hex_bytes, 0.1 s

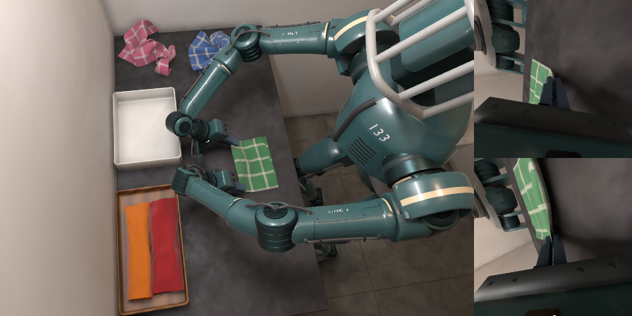R 49 1034 524, 75 65 7, -65 76 -10, 5. L 71 1034 375, 74 66 16, -65 75 -9, 5. Camera 1063, 5 91 42, 100 -6 0

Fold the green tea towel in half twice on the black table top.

7FE8137FD800800800F6D7FD8128018017EB7EEEFF
